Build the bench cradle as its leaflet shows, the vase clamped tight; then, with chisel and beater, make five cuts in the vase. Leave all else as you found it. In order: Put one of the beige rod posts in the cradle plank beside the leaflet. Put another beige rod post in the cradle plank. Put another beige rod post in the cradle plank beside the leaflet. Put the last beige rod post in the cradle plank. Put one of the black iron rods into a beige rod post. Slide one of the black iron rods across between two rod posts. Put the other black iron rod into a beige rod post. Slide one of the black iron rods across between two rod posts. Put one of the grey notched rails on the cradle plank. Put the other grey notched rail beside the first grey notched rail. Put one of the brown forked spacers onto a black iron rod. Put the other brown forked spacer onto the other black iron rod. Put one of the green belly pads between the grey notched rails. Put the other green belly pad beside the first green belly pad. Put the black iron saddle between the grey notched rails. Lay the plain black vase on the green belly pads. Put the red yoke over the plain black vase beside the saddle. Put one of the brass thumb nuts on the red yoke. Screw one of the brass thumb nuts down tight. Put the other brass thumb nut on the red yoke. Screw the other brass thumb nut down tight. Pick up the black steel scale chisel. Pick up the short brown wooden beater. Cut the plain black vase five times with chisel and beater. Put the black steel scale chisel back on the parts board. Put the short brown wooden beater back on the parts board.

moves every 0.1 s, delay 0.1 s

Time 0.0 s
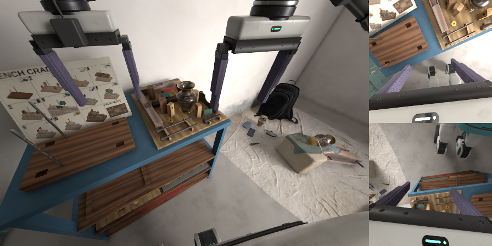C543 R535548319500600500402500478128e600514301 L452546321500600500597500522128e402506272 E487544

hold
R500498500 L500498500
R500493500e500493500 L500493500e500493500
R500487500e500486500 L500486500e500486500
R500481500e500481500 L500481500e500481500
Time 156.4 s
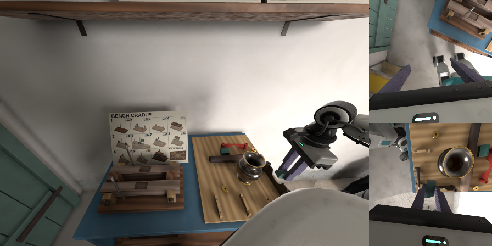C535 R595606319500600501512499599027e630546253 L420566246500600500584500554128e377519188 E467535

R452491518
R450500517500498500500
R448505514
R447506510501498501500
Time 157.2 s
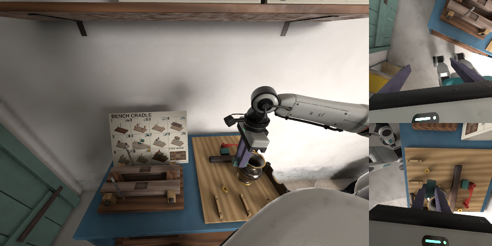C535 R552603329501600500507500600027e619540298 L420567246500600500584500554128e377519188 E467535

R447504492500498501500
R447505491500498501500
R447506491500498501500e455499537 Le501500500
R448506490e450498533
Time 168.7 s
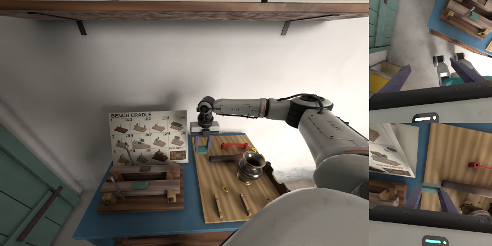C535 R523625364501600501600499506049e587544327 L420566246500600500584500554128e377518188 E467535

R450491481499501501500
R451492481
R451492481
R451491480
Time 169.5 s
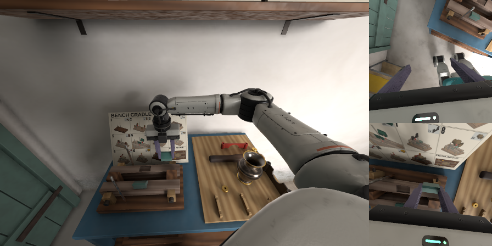C535 R476616346500600500600500505049e553543335 L420565246500600500584500554128e377518188 E467535

R453493481500501501500
R457498483
R471508489
R486516495
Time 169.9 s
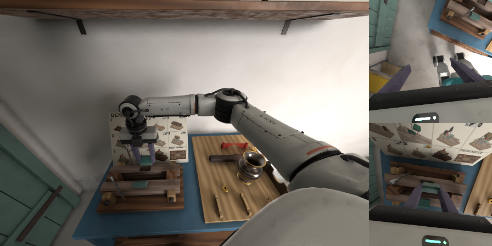C535 R458613339500600500600500504049e533542333 L420565246500600500584500554128e377518188 E467535

R496512499
hold
R500500500
hold
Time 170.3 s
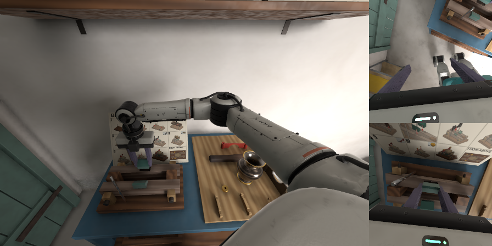C535 R454618338499600500600501504049e529544332 L420565246500600500584500554128e377518188 E467535

R500501500500500499500
R500505500
R500510500500500499500
R500511500
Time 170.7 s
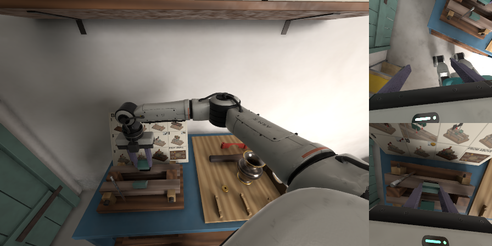C535 R454619338500600500600500504049e529545331 L420565246500600500584500554128e377518188 E467535

R500509500
R500508500
R500508500
R500506500
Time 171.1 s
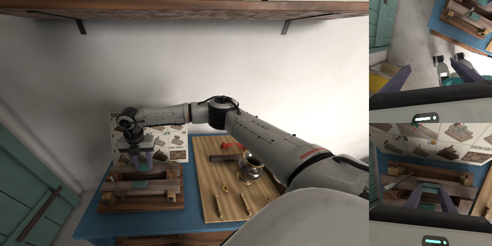C535 R454624338501600500600499504049e528547331 L420565246500600500584500554128e377518188 E467535

hold
hold
R500501500500500500514
R500500500500500500512
hold
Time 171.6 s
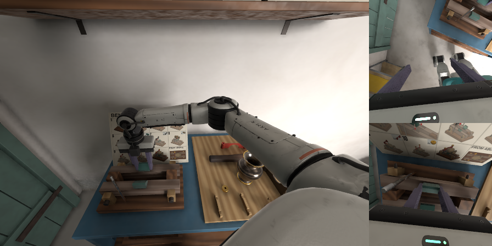C535 R454624338501600500600499504049e528547331 L420565246500600500584500554128e377518188 E467535

hold
hold
hold
hold
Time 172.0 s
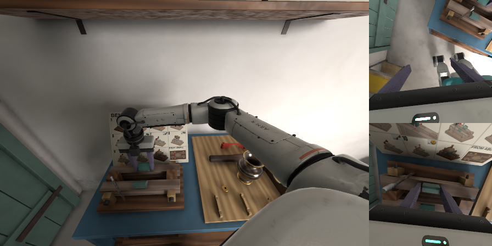C535 R454624338501600500600499504061e528547331 L420565246500600500584500554128e377518188 E467535

hold
R500487500
R502475500500500500493
R513470500
R525473500500500500486
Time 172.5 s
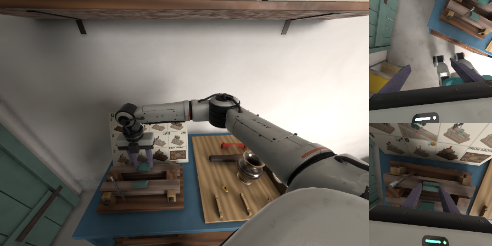C535 R455618338500600500600500504054e529544332 L420565246500600500584500554128e377518188 E467535

R539482499
R550492498499500499497
R554496499
R554497499499500500497
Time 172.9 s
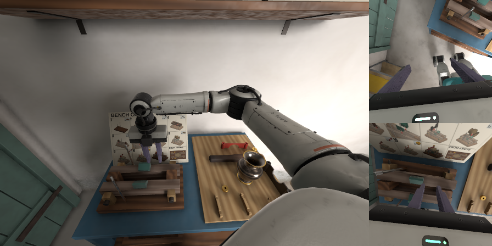C535 R471610337500600500600500504037e546540335 L420565246500600500584500554128e377518188 E467535

R554498498
R554498498500500499497
R554498498
R555497498
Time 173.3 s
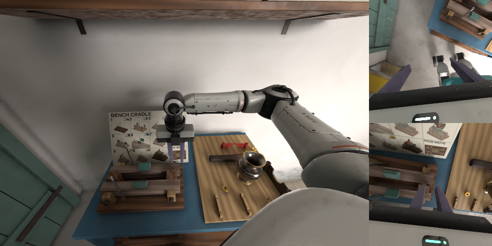C535 R495609336500600501600500504031e570540333 L420565246500600500584500554128e377518188 E467535

R555497499499499499500
R555497499
R554498498
R554497498
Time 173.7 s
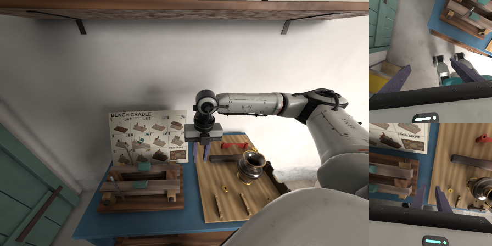C535 R519607335500600501600500505031e593540324 L420565246500600500584500554128e377518188 E467535

R554497498
R554497498
R554497499
R554497499
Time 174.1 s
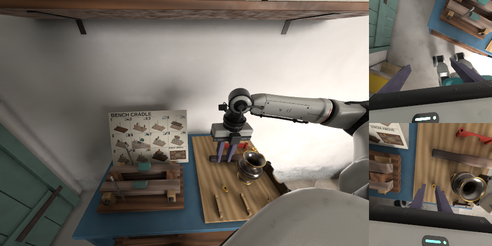C535 R543606334500600500600500505031e613540307 L420565246500600500584500554128e377518188 E467535

R554497498e526503454 Le500500500
R554497498e522505454
R553497499500500500500e517504456
R554497499e513503458
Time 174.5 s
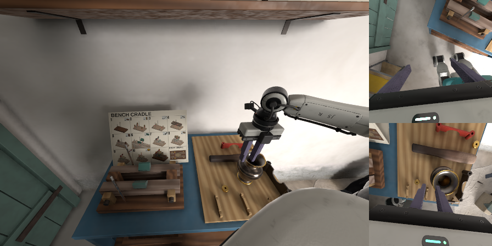C535 R564604334500600500600500505031e625541286 L420565246500600500584500554128e377518188 E467535

R554497498e509501463
R553499498e506501467
R552505499e504501471
R549514499e502502476
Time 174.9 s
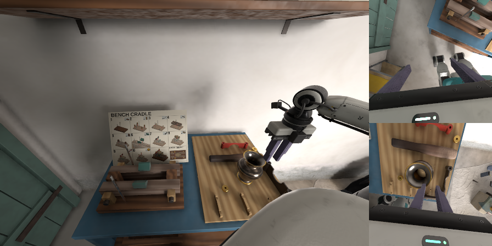C535 R591603332499600500600501505031e630541268 L420565246500600500584500554128e377518188 E467535

R537529499500499499500e501503483
R523539500e500503493
R512535500
R504526500
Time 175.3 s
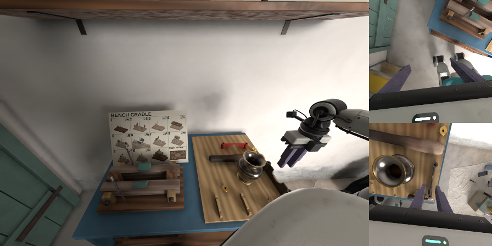C535 R607613332499600500600501506031e630543261 L420565246500600500584500554128e377518188 E467535

R500513500
hold
R499500500
hold
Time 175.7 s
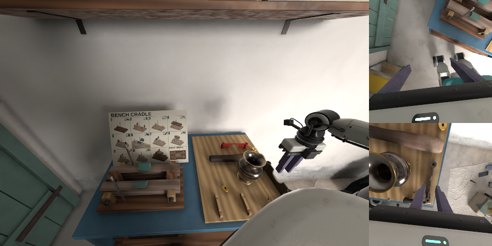C535 R609622332500600500600500506031e630543261 L420565246500600500584500554128e377518188 E467535

R500502500
R500510500
R500520501
R500527501e499505507
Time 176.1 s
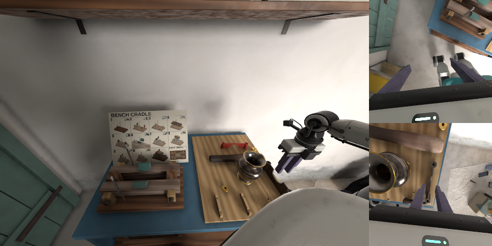C535 R609623332500600500600500506031e630543261 L420565246500600500584500554128e377518188 E467535

R500530500
R499530500
R500529500
R500525500
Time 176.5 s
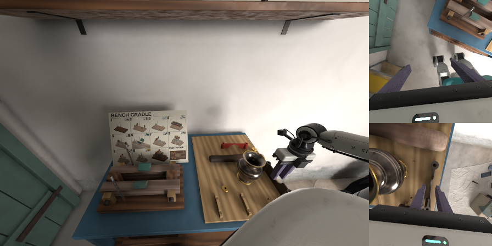C535 R609635332500600500600500506031e630544265 L420565246500600500584500554128e377518188 E467535

R500520500e499506505
R500511499e499505503
hold
hold
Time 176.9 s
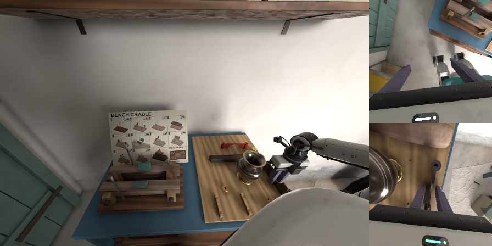C535 R609646332500600500600500506031e630546268 L420565246500600500584500554128e377518188 E467535

R500500500500500500469
hold
hold
hold
hold
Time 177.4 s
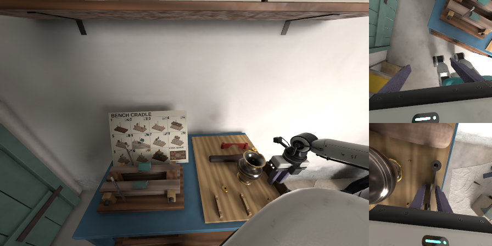C535 R609646332500600500600500506025e630546268 L420566246500600500584500554128e377518188 E467535

hold
hold
hold
R500493500
R500485500
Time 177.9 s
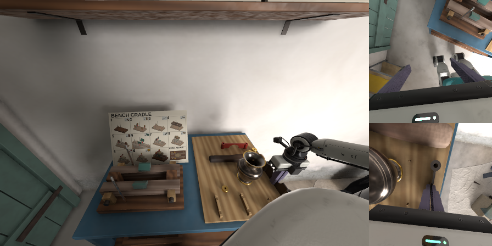C535 R609646332500600500600500506005e630546268 L420566246500600500584500554128e377518188 E467535

R500478501
R500474500
R500478500
R499485500e500503496
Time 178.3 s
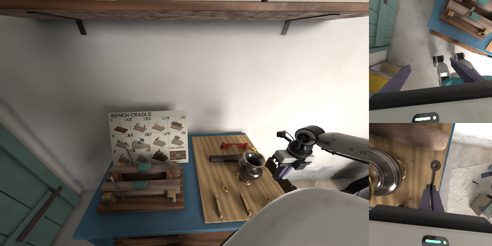C535 R609636332500600500600500506005e630544265 L420566246500600500584500554128e377518188 E467535

R500491500e500504497
R500496500e500501499
Re500500500
hold
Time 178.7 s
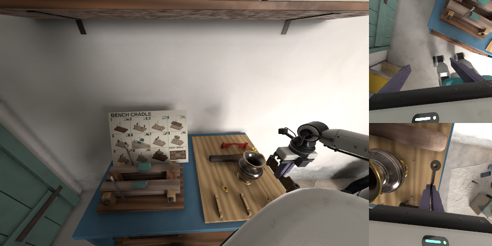C535 R609633332500600500600500506005e630544263 L420565246500600500584500554128e377518188 E467535

R500496500
R500486500
R500473500
R499460500
R499450500e501498492
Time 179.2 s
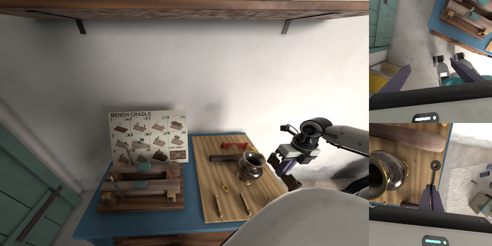C535 R609627332500600500600500506005e630543262 L420565246500600500584500554128e377518188 E467535

R496446499500498500500e500498498
R490447499500495500500e500497503
R477455499500488500500e499499512
R463465499500481500500
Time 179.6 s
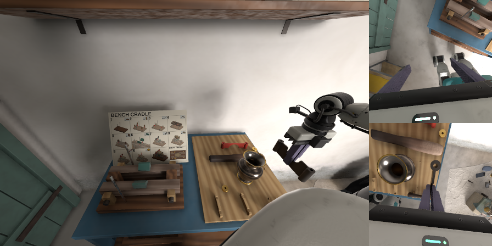C535 R608607332500600500600500508005e630542260 L420565246500600500584500554128e377518188 E467535

R452477499500475500500
R447488498499472500500
R445493498499472500500
R445495498500472501500e490500538
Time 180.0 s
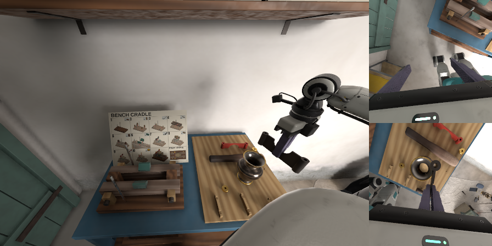C535 R587594331501600500590499544005e629541271 L420565246500600500584500554128e377518188 E467535

R445495498500471501500e487501541
R445494499500471501500
R445494499500471501500
R445495498500472501500
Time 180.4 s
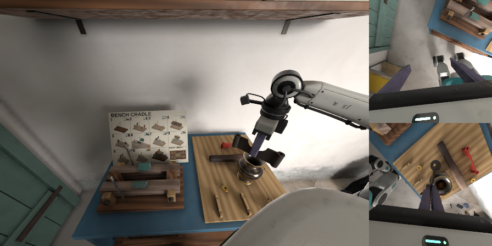C535 R563592331500600500562500578005e623540290 L420565246500600500584500554128e377518188 E467535

R445495498500472500500
R445495498500471500500
R445494498500472501500
R445494498500472501500e457492537
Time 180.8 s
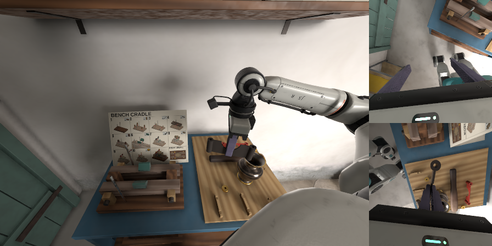C535 R538591330501600500522500598005e609538311 L420565246500600500584500554128e377518188 E467535

R446495498500471501500e454492533
R446494498500472501500
R446495498500472501500
R445494498500472501500
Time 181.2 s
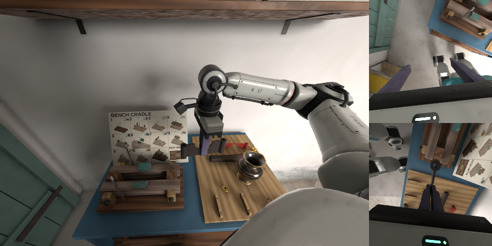C535 R514589329501600499478501598005e587536327 L420565246500600500584500554128e377518188 E467535

R445494498501472501500
R445494499501471501500
R445495499500471501500
R446495498500472501500e446493501
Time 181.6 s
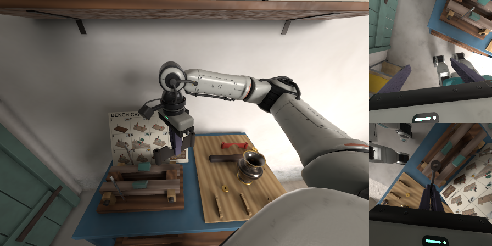C535 R490587328501600500438501578005e562535335 L420565246500600500584500554128e377518188 E467535

R446494499501472501500
R445493499501472501500
R445494499501472501500
R446495500501472501500
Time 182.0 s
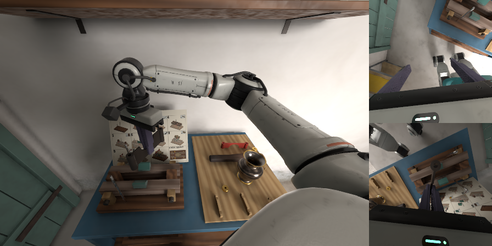C535 R465585328501600499410501544005e538532333 L420565246500600500584500554128e377517188 E467535

R448497500500472501500
R452500500501475501500
R468508500501484501500
R485514501501493501500
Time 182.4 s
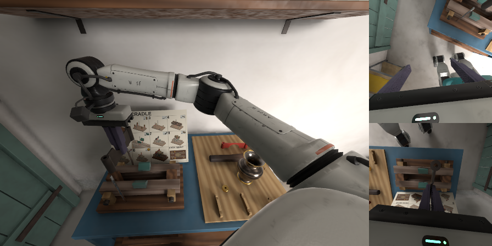C535 R442585327501600499400501503005e515531325 L420565246500600500584500554128e377517188 E467535

R496511503501498501500
hold
hold
hold
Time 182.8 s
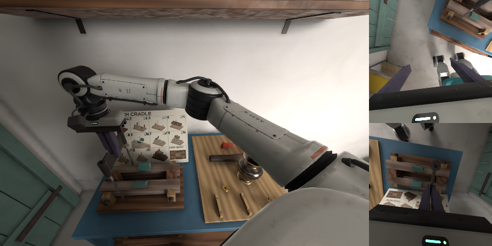C535 R438590327500600500400500496005e512533323 L420565246500600500584500554128e377518188 E467535

hold
hold
R501498501
hold
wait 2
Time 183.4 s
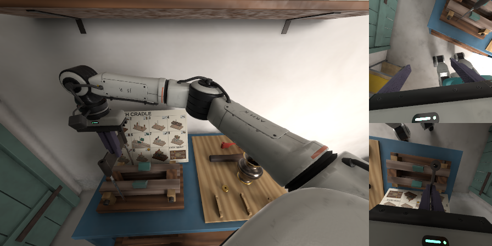C535 R438589327500600500400500497005e512533323 L420565246500600500584500554128e377518188 E467535

R501504499
R501509499500499501500
R500510499
R499509500
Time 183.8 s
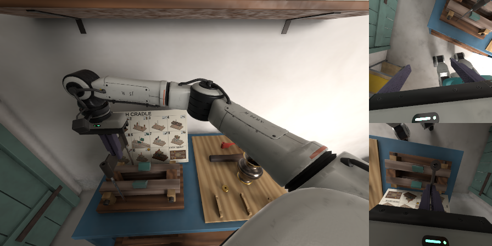C535 R438592327500600500400500496005e513534324 L420565246500600500584500554128e377518188 E467535

R500513500
R500518500
R500521500
R501523499
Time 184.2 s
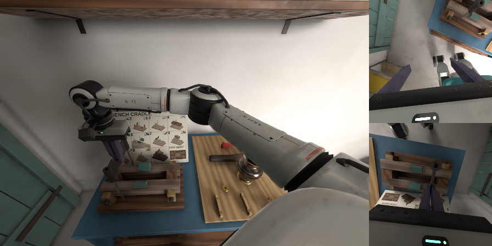C535 R438600327500600500400500496005e513537324 L420565246500600500584500554128e377518188 E467535

R500523500
R500524500
R500524500
R500523500
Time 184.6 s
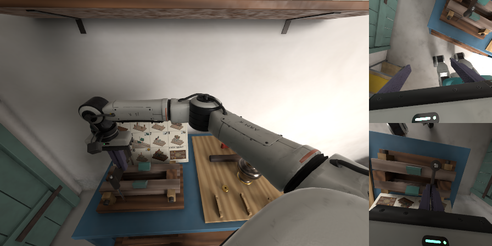C535 R438611327500600500400500496005e513543325 L420565246500600500584500554128e377518188 E467535

R500521500
R500520500
R501515499
R500510499
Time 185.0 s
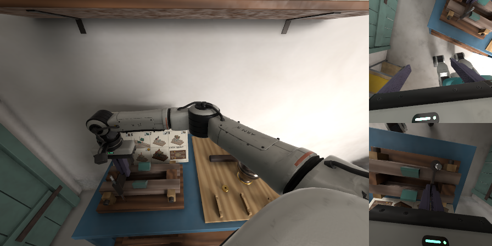C535 R438621327500600500400500496005e513548324 L420565246500600500584500554128e377518188 E467535

R500504500
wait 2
R500500500500500500514
R500499500500500500511
R500498500
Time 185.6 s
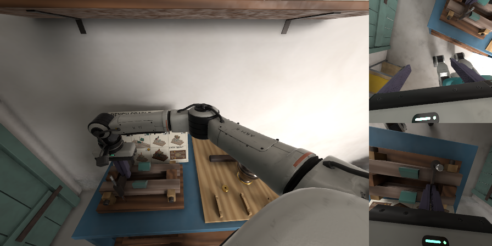C535 R438623327500600500400500496005e513550324 L420565246500600500584500554128e377518188 E467535

hold
hold
hold
hold
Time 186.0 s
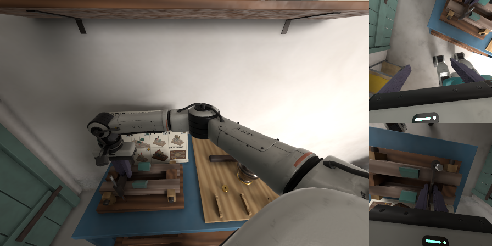C535 R438622327500600500400500496016e513549324 L420565246500600500584500554128e377518188 E467535

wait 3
R500501500
hold
hold
R500500499
hold
R500498500
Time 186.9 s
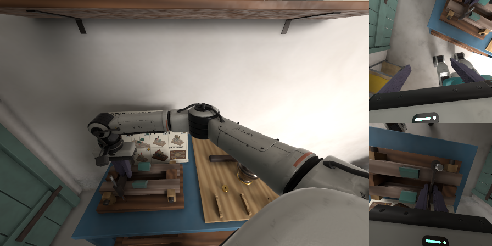C535 R438623327500600500400500496016e513549324 L420565246500600500584500554128e377518188 E467535

R500488500
R500475500
R500462500
R501453500500501500508
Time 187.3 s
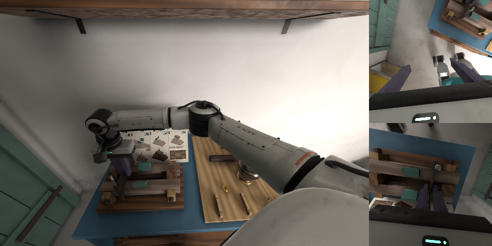C535 R438617327499600500400499496016e513547324 L420565246500600500584500554128e377518188 E467535

R504451500500504501500
R509455500499508502526
R518472500497517505500
R527491501496525508540
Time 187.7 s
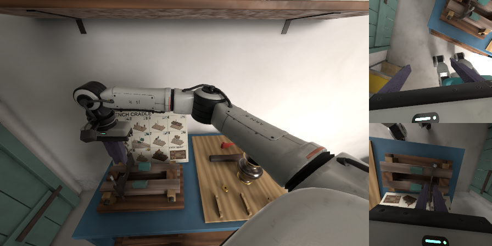C535 R440596327497600500400497502016e517537326 L420565246500600500584500554128e377518188 E467535

R531500501496529509532
R531501500496529509522
R530500500496529509500
R530501502495529509505
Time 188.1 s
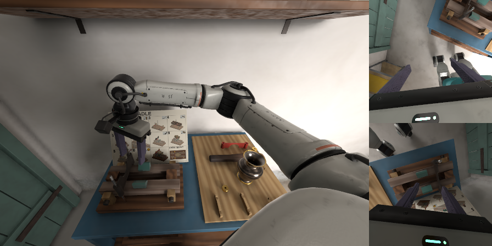C535 R453594327483599499411485543074e538539334 L420565246500600500584500554128e377518188 E467535

R531501503494528509500
R532500503494528509504
R532500505493528509500
R531500506492528509505
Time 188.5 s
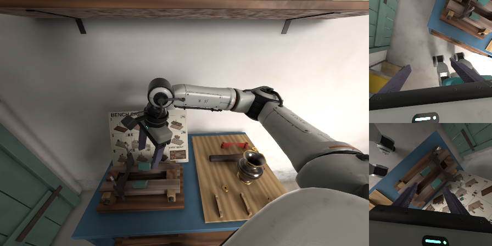C535 R467594328469595503441478578083e561542335 L420565246500600500584500554128e377518188 E467535

R532500507491527509500
R532500508490527509504
R532499509489526510500
R532499510488526511504
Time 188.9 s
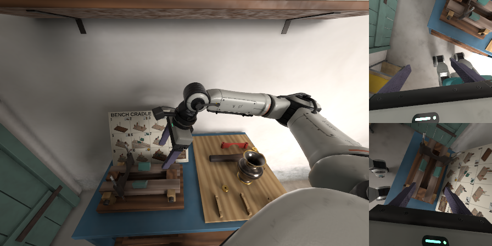C535 R481594331457590507482484597092e584545329 L420565246500600500584500554128e377518188 E467535

R532499511488525511500
R532500512487524511500
R532499512486524511500
R532499512486524512500
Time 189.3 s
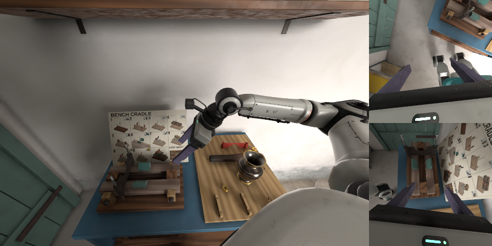C535 R494593335447584509518500598096e606544315 L420565246500600500584500554128e377518188 E467535

R532499510485523512500
R533499507484522512500
R532499505483522512500
R532499503483521512500
